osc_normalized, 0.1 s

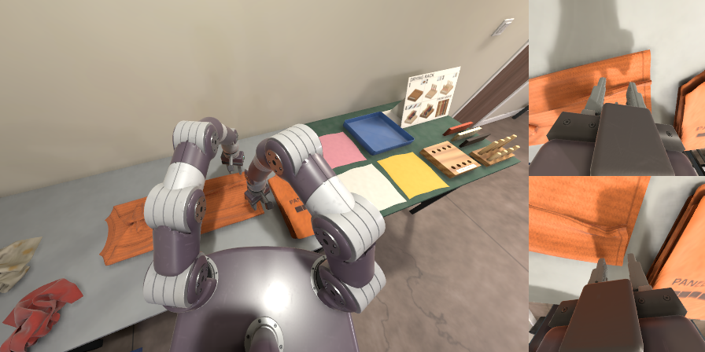R 371 28 861, 0 0 -100, 67 -74 1, 39. L 544 141 874, 1 0 -100, -12 -99 0, 39. Base. Head 0 54. Camera 16 1 1568, 58 0 -81, 0 -100 0

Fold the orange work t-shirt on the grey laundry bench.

[-0.020, -0.004, -0.010, -0.001, 0.000, -0.079, 0.17, 0.037, -0.044, -0.014, 0.004, -0.001, 0.096, 0.16, 0.000, 0.000, 0.000, 0.000, 0.000]
